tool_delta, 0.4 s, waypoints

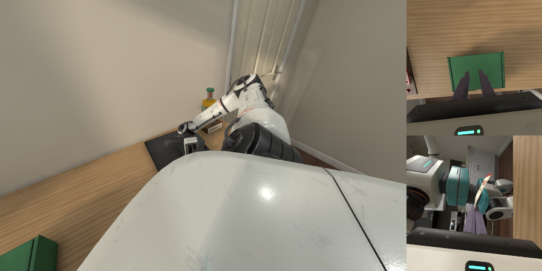R -11 403 240, 24 19 -95, -6 98 18, 0. L -540 375 4, -9 99 11, 77 0 64, 28. Base. Head -75 38. Camera 557, 0 62 79, 100 0 0

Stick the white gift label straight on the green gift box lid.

R500499501500500500501 L498499499500500500500 B524498463 E501500
